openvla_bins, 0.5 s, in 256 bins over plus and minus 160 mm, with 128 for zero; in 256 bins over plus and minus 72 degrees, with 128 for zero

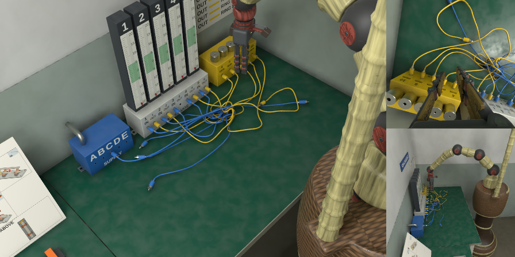R 182 -233 1645, 6 67 74, -41 69 -59, 32. Base. Camera 1186, -6 -67 -74

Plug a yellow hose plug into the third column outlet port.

149 153 100 124 83 82 61 128 128 128
